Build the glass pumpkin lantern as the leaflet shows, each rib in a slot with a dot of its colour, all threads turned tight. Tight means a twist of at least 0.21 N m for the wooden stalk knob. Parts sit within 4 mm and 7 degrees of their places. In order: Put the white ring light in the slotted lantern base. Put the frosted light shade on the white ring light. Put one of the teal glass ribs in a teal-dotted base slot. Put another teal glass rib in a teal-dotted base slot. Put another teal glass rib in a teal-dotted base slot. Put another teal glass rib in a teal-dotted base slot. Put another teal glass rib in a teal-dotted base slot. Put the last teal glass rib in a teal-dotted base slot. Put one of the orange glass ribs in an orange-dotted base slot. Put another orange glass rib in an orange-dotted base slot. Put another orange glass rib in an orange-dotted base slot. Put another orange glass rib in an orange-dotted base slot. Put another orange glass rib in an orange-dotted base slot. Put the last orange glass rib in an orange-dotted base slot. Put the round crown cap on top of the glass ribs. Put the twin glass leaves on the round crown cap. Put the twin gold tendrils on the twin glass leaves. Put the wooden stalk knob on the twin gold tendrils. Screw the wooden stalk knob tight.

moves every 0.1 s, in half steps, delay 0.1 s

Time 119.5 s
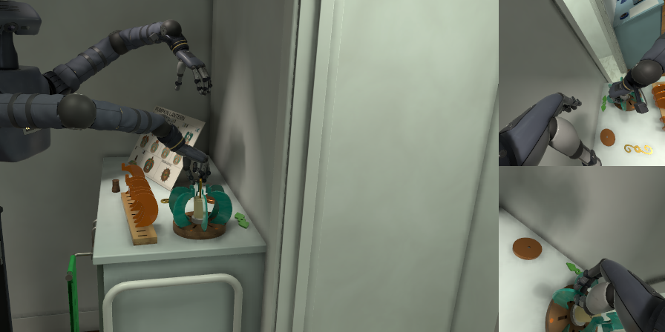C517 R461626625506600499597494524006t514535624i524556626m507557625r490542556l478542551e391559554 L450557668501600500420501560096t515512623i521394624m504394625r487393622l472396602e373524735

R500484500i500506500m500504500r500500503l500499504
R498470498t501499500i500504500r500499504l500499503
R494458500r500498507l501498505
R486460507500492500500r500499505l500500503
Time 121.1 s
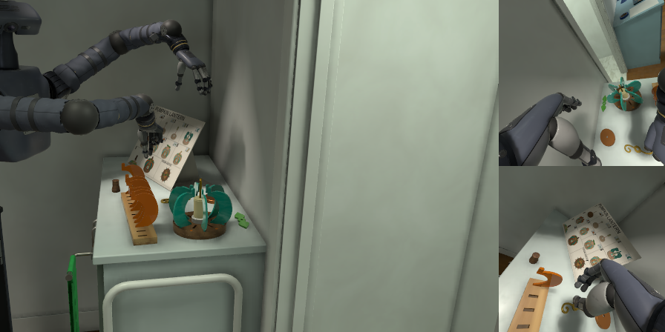C517 R409614662501600505489495599012t515533624i524560626m507561625r490540566l479539559e392565560 L450557668501600500420501560096t515512623i521394624m504394625r487393622l472396602e373524735

R444524541500454502500e504534550
R469532522500474500500e501530530
R490532506e501518512
R500522498
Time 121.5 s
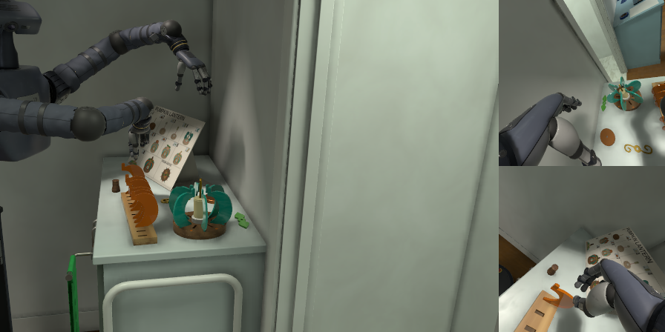C517 R401620668499600505467495594012t515533624i524560626m507561625r490540566l479539559e393571567 L450557668501600500420501560096t515512623i521394624m504394625r487393622l472396602e373524735

R500506498
hold
hold
hold
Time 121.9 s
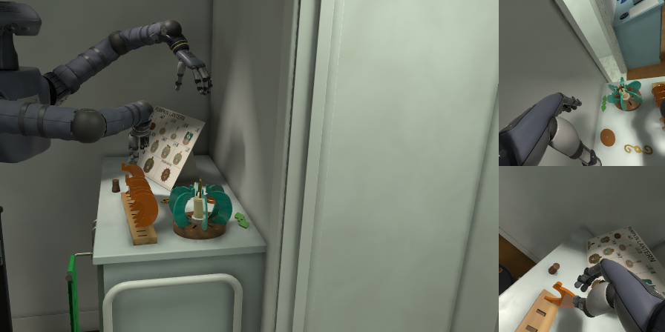C517 R401621667499600505467495594012t515533624i524560626m507561625r490540566l479539559e393571567 L450557668501600500420501560096t515512623i521394624m504394625r487393622l472396602e373524735

hold
R500514498
R500530498
R500534500
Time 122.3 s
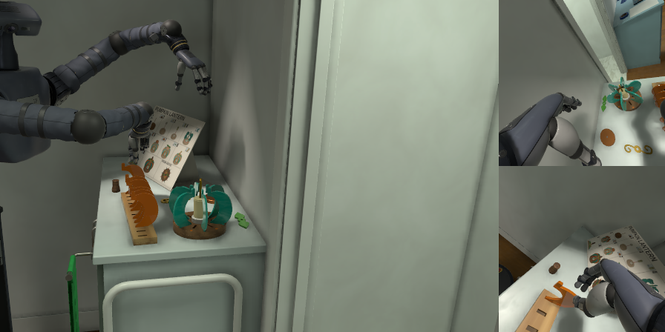C517 R401624667499600505467495594012t515533624i524560626m507561625r490540566l479539559e393573567 L450557668501600500420501560096t515512623i521394624m504394625r487393622l472396602e373524735

R500530502500498500500
R500520500
hold
hold
